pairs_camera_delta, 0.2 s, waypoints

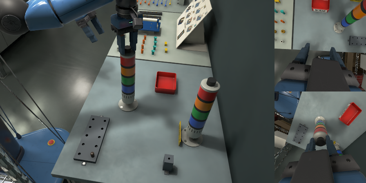R -35 -154 723, -2 72 69, 83 -37 41, 37. L -176 -249 893, 44 73 52, -26 66 -70, 68. Base. Camera 1503, 2 -72 -69

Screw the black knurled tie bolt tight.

R: position x=+0 y=+0 z=+0 rotation rx=+1.0 ry=-34.5 rz=-32.8 | L: position x=+0 y=+0 z=+0 rotation rx=-0.4 ry=+0.3 rz=-0.3 | base forward=+1 left=+0 turn_left=+0.0
